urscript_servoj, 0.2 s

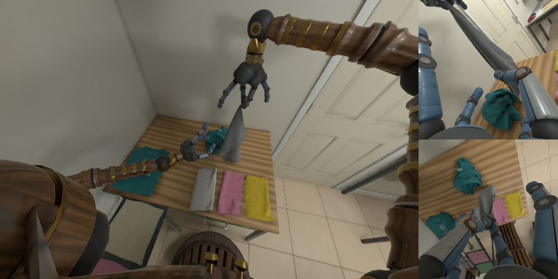R joints 27 109 -88 91 108 -91 -137, 696 -42 1289, 0 0 -100, -93 -37 0, 0, tips 0 -4 178, 115 0 177, -2 15 185, -116 0 177. L joints 80 63 -128 119 70 17 68, 626 108 1048, 67 -75 0, -75 -67 0, 44, tips 0 32 179, 146 0 158, 0 -32 179, -146 0 158. Torso joints 432. Base. Head 11 49. Camera 114 16 1673, 64 12 -76, 18 -98 0
servoj([0.4773, 1.8961, -1.5424, 1.5943, 1.8898, -1.5869, -2.3937]) # right
rq_move(255) # right
set_thumb([0.000, -0.004, 0.178]) # right
set_index([0.115, 0.000, 0.177]) # right
set_middle([-0.002, 0.015, 0.185]) # right
set_ring([-0.116, 0.000, 0.177]) # right
servoj([1.3913, 1.1055, -2.2289, 2.0754, 1.2147, 0.2892, 1.1886]) # left
rq_move(198) # left
set_thumb([0.000, 0.032, 0.179]) # left
set_index([0.146, 0.000, 0.158]) # left
set_middle([0.000, -0.032, 0.179]) # left
set_ring([-0.146, 0.000, 0.158]) # left
set_torso([0.432])
set_base([0.000, 0.000, 0.0000])
set_head([0.1844, 0.8549])

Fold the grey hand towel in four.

set_thumb([0.000, 0.008, 0.172]) # right
set_index([0.116, 0.000, 0.177]) # right
set_middle([0.000, -0.015, 0.167]) # right
set_ring([-0.116, 0.000, 0.176]) # right
set_thumb([0.000, 0.032, 0.178]) # left
